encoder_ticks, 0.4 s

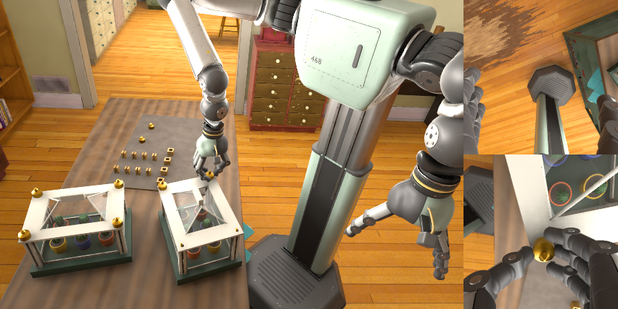R joints 103 29 -127 118 -58 -5 -159, 429 -152 168, 1 -1 -100, 89 -45 2, 20, tips 0 -16 143, 23 12 144, 0 22 147, -23 13 144. L joints 145 60 -140 116 -80 22 -110, 448 383 377, -1 0 -100, 40 -92 0, 126, tips 0 76 145, 23 -74 147, 0 -74 147, -23 -74 147. Torso joints 923. Base. Camera 931 440 847, -56 -56 -61, -74 67 6
3223,2382,599,3395,1390,1995,240,20,0,-16,143,23,12,144,0,22,147,-23,13,144,3694,2735,455,3365,1137,2295,794,126,0,76,145,23,-74,147,0,-74,147,-23,-74,147,923,0,0,2048

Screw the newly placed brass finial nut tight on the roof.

3193,2378,641,3388,1342,1979,580,5,0,-3,138,23,10,143,0,6,142,-23,10,143,3694,2734,455,3365,1137,2295,794,126,0,76,145,23,-74,147,0,-74,147,-23,-74,147,923,0,0,2048
